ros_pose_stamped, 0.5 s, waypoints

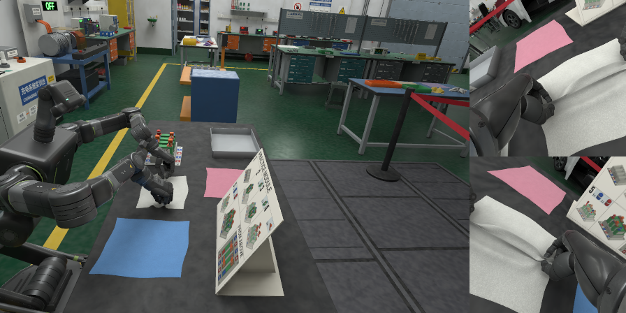R 532 -69 811, -2 17 -98, 100 5 -1, 0, tips 16 37 121, 17 53 121, 7 44 70, -10 40 62, -21 39 56. L 522 130 811, -1 -18 -98, -100 -4 2, 0, tips 16 -36 121, 18 -52 120, 6 -43 71, -9 -40 63, -21 -39 57. Base. Camera 658 -1079 1513, 13 89 -44, 99 -10 8
right_pose: {position: {x: 0.5319, y: -0.0685, z: 0.8114}, orientation: {x: -0.688, y: -0.721, z: -0.055, w: 0.068}}
right_gripper: {position: 0.0000}
right_thumb: {thumb_x: 0.0165, thumb_y: 0.0373, thumb_z: 0.1209}
right_index: {index_x: 0.0174, index_y: 0.0534, index_z: 0.1213}
right_middle: {middle_x: 0.0066, middle_y: 0.0435, middle_z: 0.0698}
right_ring: {ring_x: -0.0096, ring_y: 0.0402, ring_z: 0.0618}
right_little: {little_x: -0.0208, little_y: 0.0394, little_z: 0.0560}
left_pose: {position: {x: 0.5222, y: 0.1297, z: 0.8115}, orientation: {x: 0.720, y: -0.688, z: 0.059, w: 0.068}}
left_gripper: {position: 0.0000}
left_thumb: {thumb_x: 0.0162, thumb_y: -0.0360, thumb_z: 0.1206}
left_index: {index_x: 0.0176, index_y: -0.0520, index_z: 0.1198}
left_middle: {middle_x: 0.0063, middle_y: -0.0433, middle_z: 0.0707}
left_ring: {ring_x: -0.0094, ring_y: -0.0399, ring_z: 0.0629}
left_little: {little_x: -0.0208, little_y: -0.0393, little_z: 0.0567}
base: {forward: 0.0000, left: 0.0000, turn_left: 0.000}

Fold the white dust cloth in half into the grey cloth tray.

right_pose: {position: {x: 0.5308, y: -0.0681, z: 0.8073}, orientation: {x: -0.688, y: -0.721, z: -0.054, w: 0.068}}
right_gripper: {position: 0.0021}
right_thumb: {thumb_x: 0.0153, thumb_y: 0.0339, thumb_z: 0.1233}
right_index: {index_x: 0.0156, index_y: 0.0567, index_z: 0.1243}
right_middle: {middle_x: 0.0066, middle_y: 0.0446, middle_z: 0.0655}
right_ring: {ring_x: -0.0096, ring_y: 0.0411, ring_z: 0.0590}
right_little: {little_x: -0.0208, little_y: 0.0397, little_z: 0.0533}
left_pose: {position: {x: 0.5222, y: 0.1290, z: 0.8081}, orientation: {x: 0.720, y: -0.688, z: 0.058, w: 0.068}}
left_gripper: {position: 0.0018}
left_thumb: {thumb_x: 0.0150, thumb_y: -0.0329, thumb_z: 0.1235}
left_index: {index_x: 0.0158, index_y: -0.0566, index_z: 0.1243}
left_middle: {middle_x: 0.0063, middle_y: -0.0434, middle_z: 0.0655}
left_ring: {ring_x: -0.0104, ring_y: -0.0401, ring_z: 0.0583}
left_little: {little_x: -0.0208, little_y: -0.0401, little_z: 0.0531}
base: {forward: 0.0000, left: -0.0002, turn_left: 0.000}
